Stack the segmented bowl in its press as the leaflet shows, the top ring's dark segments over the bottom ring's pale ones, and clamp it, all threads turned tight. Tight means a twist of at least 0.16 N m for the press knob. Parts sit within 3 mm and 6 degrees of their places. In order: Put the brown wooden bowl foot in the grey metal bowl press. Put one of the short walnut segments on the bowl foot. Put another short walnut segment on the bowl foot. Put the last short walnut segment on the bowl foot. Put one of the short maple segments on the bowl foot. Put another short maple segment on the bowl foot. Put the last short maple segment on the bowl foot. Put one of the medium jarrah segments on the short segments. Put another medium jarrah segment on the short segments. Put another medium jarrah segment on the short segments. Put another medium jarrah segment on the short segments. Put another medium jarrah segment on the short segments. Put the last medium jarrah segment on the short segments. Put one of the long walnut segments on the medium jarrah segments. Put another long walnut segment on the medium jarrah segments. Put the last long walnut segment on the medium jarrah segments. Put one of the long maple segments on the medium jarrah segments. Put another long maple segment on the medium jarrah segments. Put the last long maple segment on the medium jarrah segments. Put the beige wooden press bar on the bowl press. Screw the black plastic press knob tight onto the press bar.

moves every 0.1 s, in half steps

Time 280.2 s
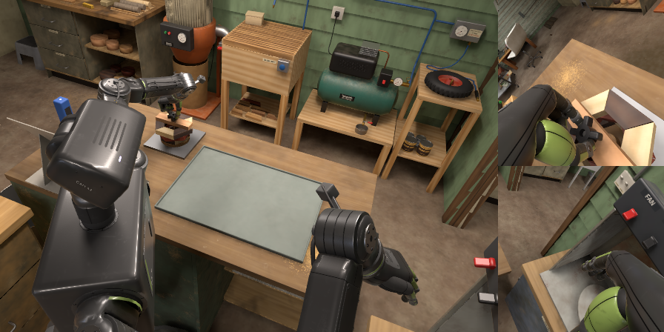C542 R564638329499600500598501519096t515488623i521606624m504606625r487607622l472604602e517625261 L435711558500600500576500435008t517469624i515436625m506455563r490459557l478459551e406645485

L499496499500538500500
L499496499500538500500t499481493m500500499r500498499l500499500
L499496499500538500500
L499496499501536499500
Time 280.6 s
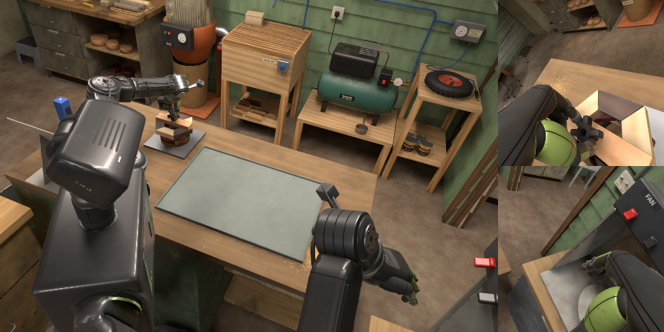C542 R564638329499600500598501519096t515488623i521606624m504606625r487607622l472604602e517625261 L435711558500600500555500416008t519469624i515436625m507455562r490457556l478458551e400643482

L499496499501536499500
L500496500500532500500t495481493i503519493
L500496500500528500500
L501496499501526499500
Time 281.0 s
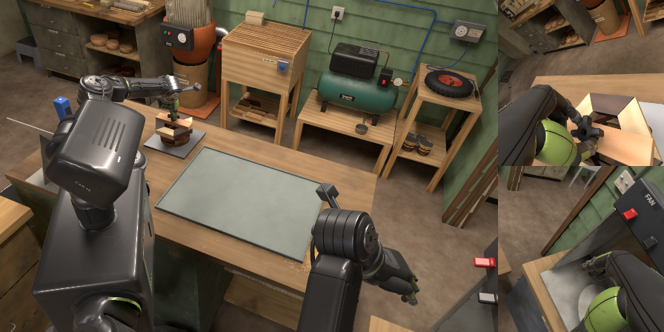C542 R564638329499600500598501519096t515488623i521606624m504606625r487607622l472604602e517625261 L435711558499600500537500407008t521469624i515436625m507455562r490457556l478458551e395641479

L501496499501524499500
L501496499501518499500t492481493
L501496499500512500500
L503496500500510500500
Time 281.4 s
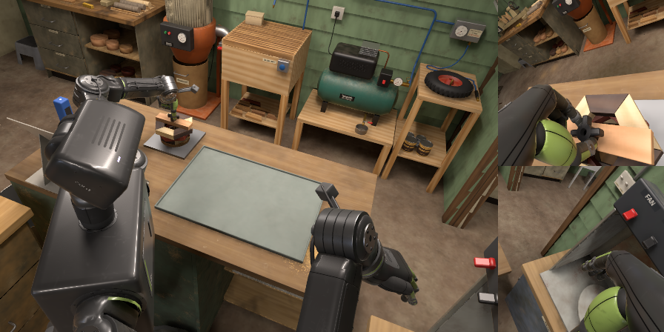C542 R564638329499600500598501519096t515488623i521606624m504606625r487607622l472604602e517625261 L435711558500600500525500403008t521469624i515436625m507455562r490457556l478458551e393640478

L501496499500510500500
L501496499501510499500t491481493i504520493
L503496500501510499500
L503496500500510500500t489481493
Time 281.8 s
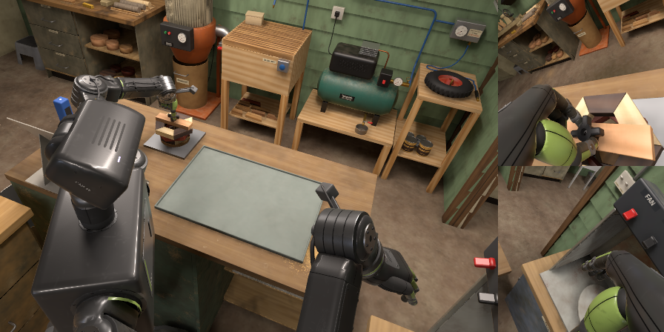C542 R564638329499600500598501519096t515488623i521606624m504606625r487607622l472604602e517625261 L435711558500600500519500402008t522469624i515436625m507455562r490457556l478458551e392640477

L500498497500500500500
hold
Lt487481493
hold
hold
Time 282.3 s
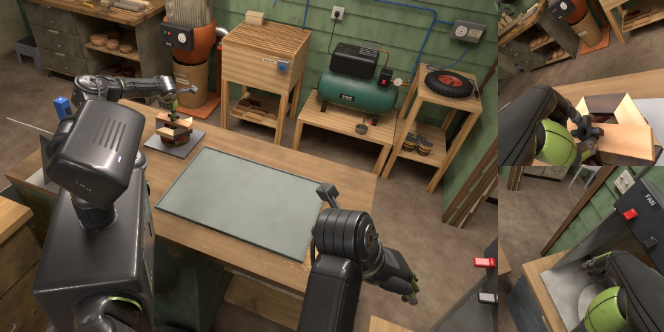C542 R564638329499600500598501519096t515488623i521606624m504606625r487607622l472604602e517625261 L435711558499600500520500402007t521468624i515436625m507455562r490457556l478458551e392640477

L500496500500498500500t494483495i504519494
L500496500500492500500t495492498i502509498
L500496497500490500500t500500499i500499500
L500496497500490500500t500502500i500497500
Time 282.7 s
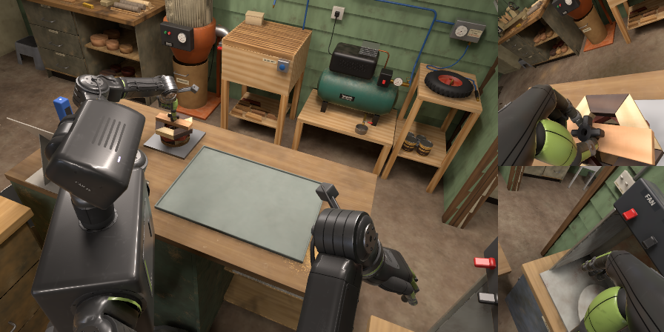C542 R564638329499600500598501519096t515488623i521606624m504606625r487607622l472604602e517625261 L435711558499600500526500403009t521470624i515435625m507455562r490457556l478458551e393640478

L500496497500490500500t500504500i500496500
L499496499501490499500t498510500i500491500m500501504r500501502l500501501
L499496499500490500500t496510500i500490500m500502507r500502506l501502505
L499496499500488500500t495506500i500494500m500502507r500501504l500501503
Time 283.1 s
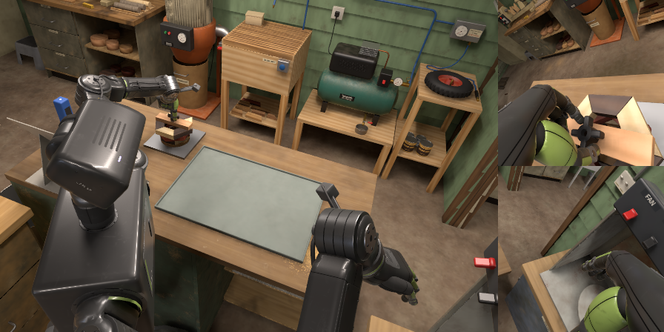C542 R564638329499600500598501519096t515488623i521606624m504606625r487607622l472604602e517625261 L435711558500600500533500406022t520478624i515426625m507457566r490458558l478459553e394640479

L500496497500488500500i500499500m500500506r500503504l501501505
L500494497500490500500m500499505r500502504l500501504
L497482497500494500500t499500500i500501500
L497464497
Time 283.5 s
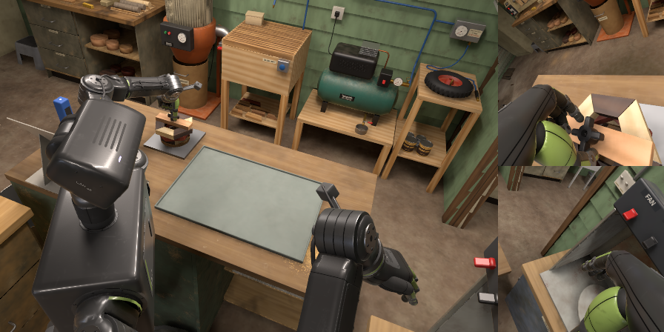C542 R564638329499600500598501519096t515488623i521606624m504606625r487607622l472604602e517625261 L435710558500600500540500408024t516481624i515425625m507457573r490461564l478461558e395640479

L497446494t499500500r500500502l501500501
L497434489
L498420474r500499501
L498412458
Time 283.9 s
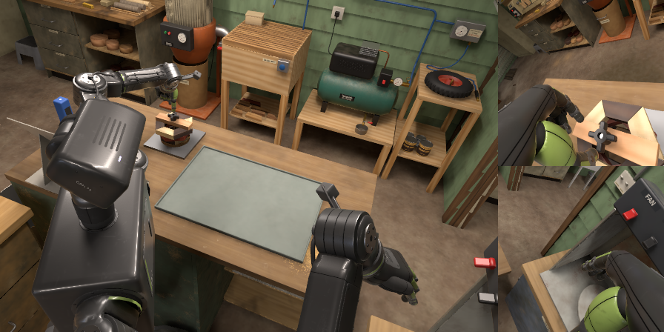C542 R564638329499600500598501519096t515488623i521606624m504606625r487607622l472604602e517625261 L435699557500600500540500408024t515481624i515425625m507456574r490461566l479461559e392638477

L497414439e464486474
L495422428
L496434426
L498450433
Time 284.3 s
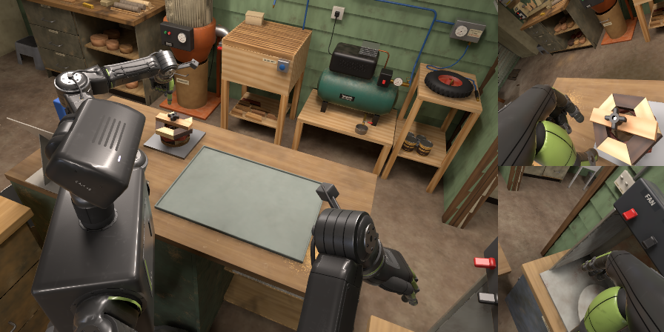C542 R564638329499600500598501519096t515488623i521606624m504606625r487607622l472604602e517625261 L435681544500600501540501408024t515481624i515425625m507456574r490460566l479461559e384634470

L499460446
L500470459
L499484476
L499494490
